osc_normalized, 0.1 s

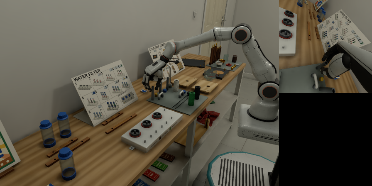R 747 67 879, 0 0 -100, 78 62 0, 26, tips 21 43 176, 33 90 178, 9 90 178, -14 57 94, -30 56 84. Base. Camera 296 1364 1517, 35 -83 -44, -92 -39 0

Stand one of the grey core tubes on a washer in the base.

[0.000, 0.000, 0.000, 0.000, 0.000, 0.000, 0.66, -0.001, 0.015, -0.001, 0.000, 0.000, 0.000, 0.000, -0.023, -0.003, 0.000, 0.000, 0.000, 0.000, 0.000, 0.000, 0.000, 0.000, 0.000]
